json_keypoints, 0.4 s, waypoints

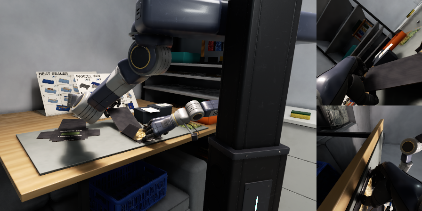R 353 125 21, 70 31 -64, -40 92 1, 34, tips 13 14 124, 14 82 126, 6 44 71, -10 40 63, -21 39 57. L 636 251 84, 42 -54 -73, -22 72 -66, 27, tips 18 -18 107, 17 -75 107, 6 -43 74, -10 -40 66, -21 -39 60. Base. Camera -548 382 363, 93 -30 -20, -30 -95 4
{"right": {"points": [268.0, 86.9, 97.5, 363.4, 99.8, 20.9, 341.7, 149.4, 21.5], "thumb": [12.5, 13.7, 124.3], "index": [14.1, 82.0, 125.6], "middle": [6.3, 43.6, 71.0], "ring": [-9.9, 40.0, 62.9], "little": [-20.9, 39.5, 56.6]}, "left": {"points": [585.7, 315.6, 171.4, 631.2, 268.2, 68.3, 641.4, 234.5, 98.9], "thumb": [18.0, -17.7, 106.6], "index": [16.7, -75.4, 107.2], "middle": [6.2, -43.3, 74.1], "ring": [-9.6, -40.1, 66.2], "little": [-21.3, -39.4, 60.0]}, "base": [0.0, 0.0, 0.000]}

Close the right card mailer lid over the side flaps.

{"right": {"points": [269.0, 85.9, 94.3, 366.1, 93.2, 17.1, 340.5, 152.0, 17.1], "thumb": [15.4, 6.6, 124.6], "index": [15.1, 86.7, 125.8], "middle": [6.3, 43.6, 67.0], "ring": [-9.9, 41.0, 60.2], "little": [-21.0, 40.0, 53.6]}, "left": {"points": [527.9, 300.7, 242.8, 588.1, 251.8, 148.5, 590.2, 217.5, 178.7], "thumb": [16.6, -18.0, 106.6], "middle": [6.3, -43.3, 74.2], "ring": [-9.6, -40.6, 65.8], "little": [-21.2, -39.4, 60.1]}, "base": [-0.1, -0.4, 0.000]}
